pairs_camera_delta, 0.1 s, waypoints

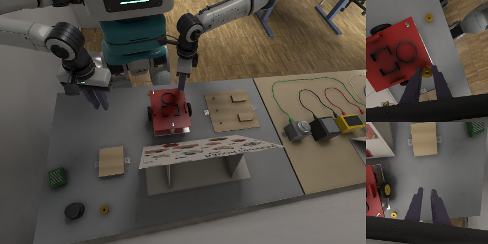R -284 -58 626, -10 46 88, -99 -10 -6, 20. L -6 -158 759, -10 46 88, 9 -88 47, 26. Base. Camera 736, 10 -46 -88

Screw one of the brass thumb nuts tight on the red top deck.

R: position x=+0 y=+0 z=+0 | L: position x=-1 y=+7 z=+13 rotation rx=-0.2 ry=+0.4 rz=+0.4 grip=-26 | base forward=+0 left=+0 turn_left=+0.1
